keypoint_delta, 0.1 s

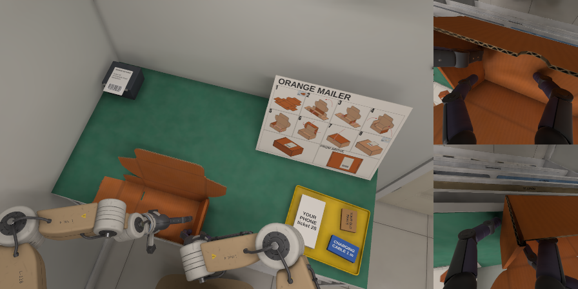R -57 1074 161, -7 90 42, -97 -17 20, 30, tips 0 -17 146, 0 30 147. L -142 1056 210, 36 89 28, -93 35 8, 101, tips 0 58 146, 0 -59 147. Base. Camera 1896, 0 91 41, 100 0 0

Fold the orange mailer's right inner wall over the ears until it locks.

R502502500494498501506500498t500505500i500498500 L488512500511508494524478497t500511498i500500500 B500500500
